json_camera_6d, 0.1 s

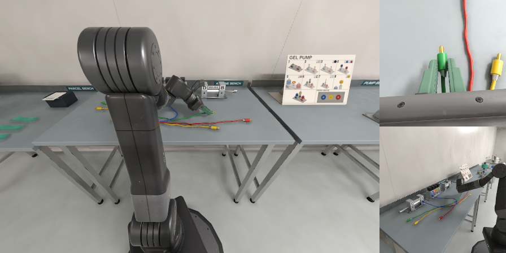R 100 -81 683, 72 45 53, 17 62 -77, 14. Base. Camera 416, 0 -77 -63
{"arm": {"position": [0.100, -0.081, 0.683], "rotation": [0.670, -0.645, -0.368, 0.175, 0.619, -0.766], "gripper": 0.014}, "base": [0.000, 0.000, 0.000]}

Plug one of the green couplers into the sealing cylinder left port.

{"arm": {"position": [0.101, -0.108, 0.685], "rotation": [0.640, -0.714, -0.286, 0.341, 0.597, -0.726], "gripper": 0.000}, "base": [0.000, 0.000, 0.000]}
